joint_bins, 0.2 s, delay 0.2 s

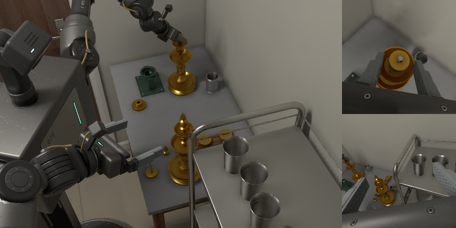R joints 115 47 -50 144 -64 1 -31, 392 -88 1432, 51 79 -35, 85 -53 5, 110. L joints 49 117 -81 118 -33 -34 -37, 269 760 1065, 37 58 -73, 84 -54 -1, 50. Torso joints 828. Base. Camera 626 -593 2112, -20 64 -74, 97 24 -5

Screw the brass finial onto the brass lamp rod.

127 126 127 127 127 127 127 255 131 125 117 139 138 130 112 117 128 128 128 128
